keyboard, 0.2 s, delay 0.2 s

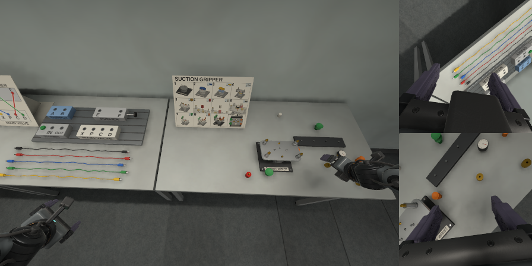R 586 679 218, 26 86 43, 75 10 -66, 92. L -454 606 24, -32 88 35, -64 -47 61, 94. Base. Camera 849, 0 87 49, 100 0 0

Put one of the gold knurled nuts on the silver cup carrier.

B -6 -59 1.1
